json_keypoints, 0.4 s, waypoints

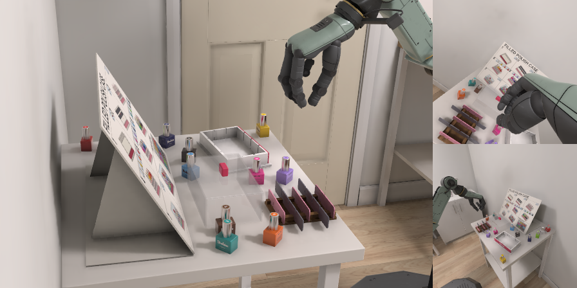R 484 127 231, 7 0 -100, 100 0 7, 8, tips 20 43 149, 31 69 150, 8 70 150, -13 48 80. Base. Camera 916 1152 632, -22 -88 -42, -97 23 2
{"arm": {"points": [474.9, 126.9, 351.0, 469.8, 127.2, 230.3, 497.4, 127.2, 232.3], "thumb": [19.8, 42.7, 149.0], "index": [30.6, 69.1, 149.9], "middle": [7.9, 69.8, 150.1], "ring": [-13.3, 48.5, 80.1]}, "base": [0.0, 0.0, 0.000]}

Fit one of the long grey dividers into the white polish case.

{"arm": {"points": [474.6, 127.0, 251.9, 469.6, 127.3, 131.2, 497.0, 127.4, 133.2], "index": [31.3, 69.5, 150.3], "middle": [7.9, 69.1, 149.6], "ring": [-13.3, 48.6, 79.7]}, "base": [-0.1, 0.0, 0.000]}
